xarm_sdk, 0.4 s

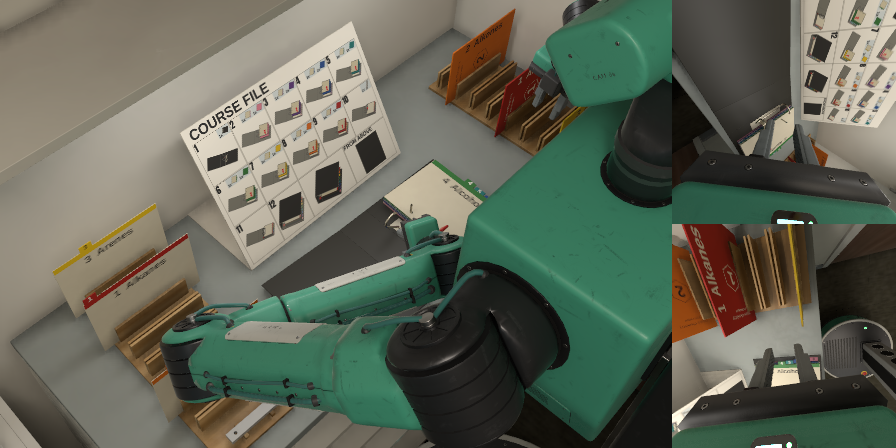R 381 -472 1044, 15 -4 -99, -99 2 -15, 30. L 375 -71 1007, 64 -34 -68, 63 -27 73, 28. Base. Camera -86 574 2086, 42 -43 -79, -72 -70 0
right.set_servo_cartesian([380.9, -472.4, 1043.7, -171.6, -2.2, -91.5])
right.set_gripper_position(230)
left.set_servo_cartesian([375.3, -70.6, 1006.7, 133.2, 2.3, 64.0])
left.set_gripper_position(217)
base.move(0.0, 0.0, 0.0)

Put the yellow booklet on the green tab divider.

right.set_servo_cartesian([353.2, -527.4, 1045.7, -179.9, -14.4, -90.9])
left.set_servo_cartesian([371.0, -54.6, 1008.1, 129.5, 5.0, 69.3])
base.move(0.1, 0.0, 0.0)
